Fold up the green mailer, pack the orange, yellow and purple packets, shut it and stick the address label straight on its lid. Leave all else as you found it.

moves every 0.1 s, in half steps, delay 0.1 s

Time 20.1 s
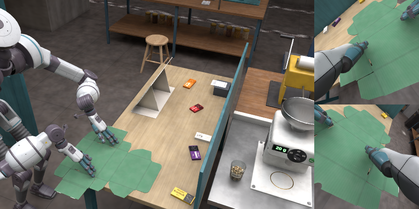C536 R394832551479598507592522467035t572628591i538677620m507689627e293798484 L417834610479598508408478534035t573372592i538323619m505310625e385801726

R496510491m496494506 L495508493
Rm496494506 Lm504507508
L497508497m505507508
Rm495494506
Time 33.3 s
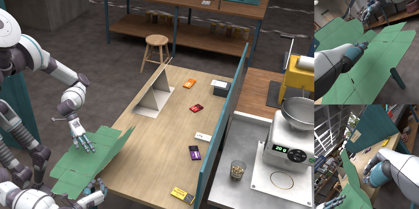C536 R434805499490525596600501510004t521546653i529570655m506571655e310800492 L398832592513598487439518577033t573372592i538323620m507313630e373804734

R418492488476484477500e436500473 L518452542507536508500t499500500m500498497
R421490489476484477500e437496475 L519452540507534508500t501500499
R428492491480486480500e443496479 L518460532507530508500t500500499
R441492492483488483500 L516470524507522506500
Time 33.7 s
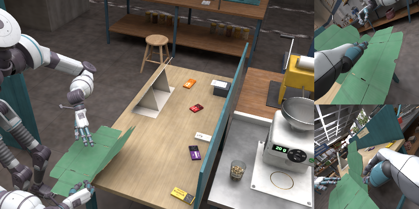C536 R419805497487541590597489519004t521546653i529570655m506571655e300800488 L401823599507599489456513589035t572372592i538323619m507311626e381791742

R466496496490492491500 L509484514504512505500
L504494505
R500502500
hold
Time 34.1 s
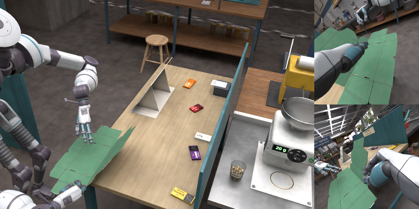C536 R411804495486550586595483525004t521546653i529570655m506571655e293800486 L403819603504600492466509594035t572372591i538323619m507311626e385783745

hold
Lt512509505i499505507m500503503
Lt527538524i496514515m499516514
Lt518574546i494533527m499531521
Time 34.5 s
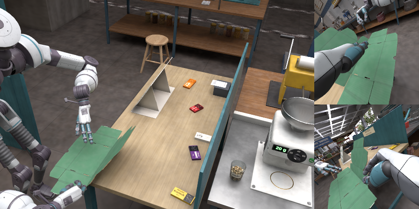C536 R411804495486549586595483526004t521546653i529570655m506571655e294800486 L403819603503600492465509593036t575374593i538324621m507311626e385783745

Lt476601554i494534524m499540520
Lt430603537i496531517m500533513
Lt432570515i498517508m500523508
Lt458533499i499508503m500516503
